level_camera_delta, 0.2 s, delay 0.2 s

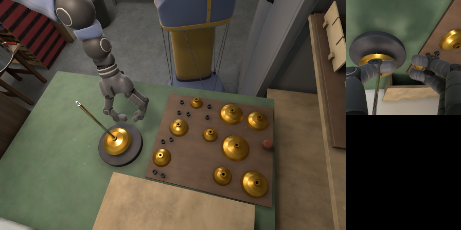R -213 589 306, 15 89 -44, 99 -16 2, 25, tips 0 -25 159, 15 23 160, -15 23 160. Base. Camera 1624, -9 88 47, 99 10 0

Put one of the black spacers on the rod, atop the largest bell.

R593498530501497499500t500500501i500501500m500499499 B500500500
